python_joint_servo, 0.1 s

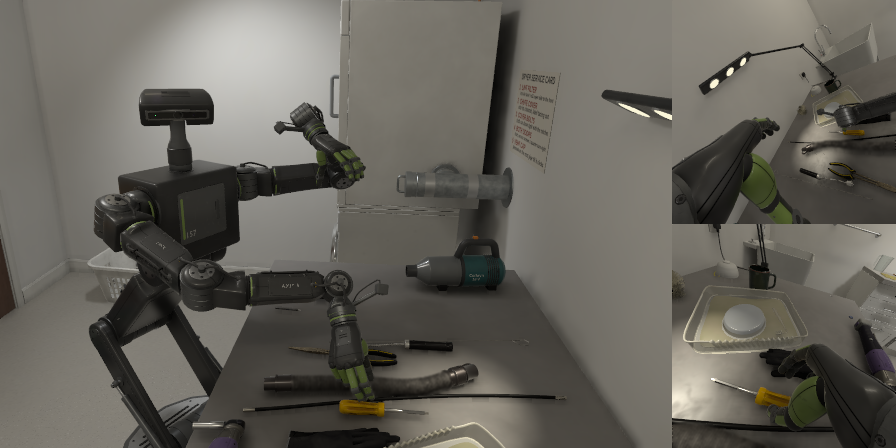R joints 73 5 -77 52 28 -84 122, 689 -85 78, 35 17 -92, 41 -91 -2, 48, tips 15 15 124, 23 79 125, 7 78 125, -10 40 66, -21 39 60. L joints 92 50 -37 126 76 -102 49, 416 183 429, 29 -9 -95, -92 26 -31, 96, tips 15 26 116, 21 -119 116, 4 -120 117, -12 -120 113, -28 -115 94. Torso joints 366. Base. Camera 1112 -862 747, -52 79 -33, 83 56 2
right.servo_j([1.266, 0.081, -1.346, 0.902, 0.481, -1.465, 2.136])
right.gripper.move(0.048)
right.move_thumb(0.015, 0.015, 0.124)
right.move_index(0.023, 0.079, 0.125)
right.move_middle(0.007, 0.078, 0.125)
right.move_ring(-0.010, 0.040, 0.066)
right.move_little(-0.021, 0.039, 0.060)
left.servo_j([1.597, 0.878, -0.654, 2.191, 1.318, -1.778, 0.859])
left.gripper.move(0.096)
left.move_thumb(0.015, 0.026, 0.116)
left.move_index(0.021, -0.119, 0.116)
left.move_middle(0.004, -0.120, 0.117)
left.move_ring(-0.012, -0.120, 0.113)
left.move_little(-0.028, -0.115, 0.094)
torso.move(0.366)
base.move(0.000, 0.000, 0.000)

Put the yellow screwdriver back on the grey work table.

right.servo_j([1.317, 0.132, -1.353, 1.015, 0.522, -1.534, 2.112])
left.servo_j([1.597, 0.878, -0.654, 2.192, 1.317, -1.778, 0.860])
left.move_thumb(0.015, 0.026, 0.115)
left.move_ring(-0.012, -0.119, 0.114)
left.move_little(-0.029, -0.117, 0.092)
